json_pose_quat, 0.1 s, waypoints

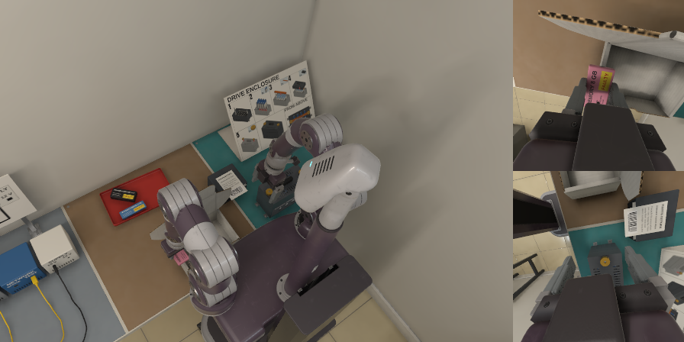R 295 -179 1007, 0 17 -99, 100 1 1, 94. L 296 183 922, 12 2 -99, 2 -100 -2, 43. Base. Camera -216 364 2284, 39 -37 -84, -59 -81 9
{"right": {"position": [0.295, -0.179, 1.007], "rotation": [0.059, -0.702, -0.707, -0.062], "gripper": 0.094}, "left": {"position": [0.296, 0.183, 0.922], "rotation": [0.012, -0.998, -0.011, -0.060], "gripper": 0.043}, "base": [0.000, 0.000, 0.000]}

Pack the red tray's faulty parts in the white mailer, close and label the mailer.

{"right": {"position": [0.295, -0.178, 1.008], "rotation": [0.062, -0.702, -0.707, -0.064]}, "left": {"position": [0.301, 0.140, 0.914], "rotation": [0.004, -0.998, -0.026, -0.059], "gripper": 0.033}, "base": [0.000, 0.001, 0.000]}
